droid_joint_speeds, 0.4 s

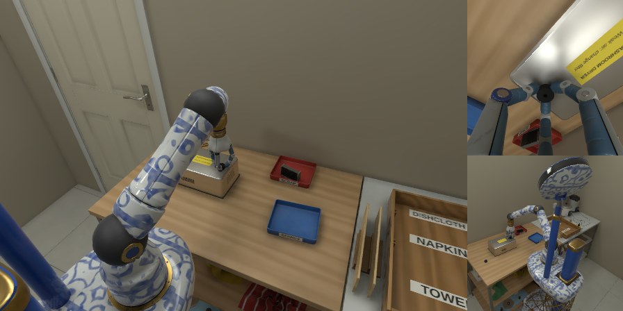R joints 21 51 41 86 -38 57 16, 590 50 118, 0 0 -100, 97 25 0, 24, tips 0 -20 146, 18 8 146, -16 11 146. Torso joints 590. Base. Camera -167 -409 828, 71 37 -60, 43 -90 -5

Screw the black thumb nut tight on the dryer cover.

[0.00, 0.00, 0.00, 0.00, 0.00, 0.00, 0.00, 0.79, 0.000, -0.026, 0.007, 0.038, 0.010, 0.011, -0.028, 0.023, 0.012, 0.000, 0.000, 0.000, 0.000]
